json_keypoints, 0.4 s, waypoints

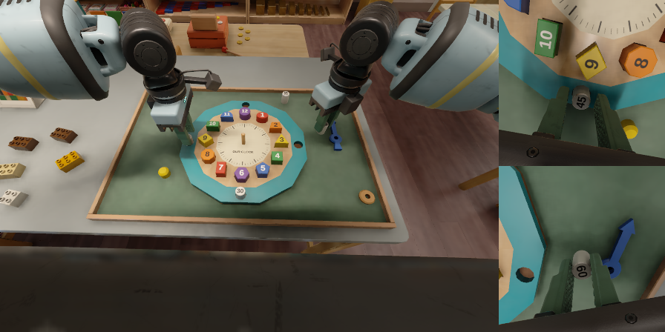R 552 -180 55, 1 0 -100, 49 -87 1, 20. L 509 159 59, 0 0 -100, -100 0 0, 30. Base. Head 1 60. Camera 214 1 421, 50 1 -87, 2 -100 0
{"right": {"points": [550.9, -179.4, 175.2, 542.2, -162.3, 55.1, 561.8, -197.0, 55.3]}, "left": {"points": [509.2, 158.7, 178.5, 484.2, 158.6, 58.5, 534.1, 158.8, 58.5]}, "base": [0.0, 0.0, 0.000], "head": [0.024, 1.047]}

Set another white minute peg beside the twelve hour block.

{"right": {"points": [576.2, -125.4, 208.1, 565.2, -113.3, 88.0, 589.3, -137.1, 88.2]}, "left": {"points": [546.7, 176.5, 192.0, 517.9, 174.4, 72.0, 575.6, 178.8, 72.0]}}
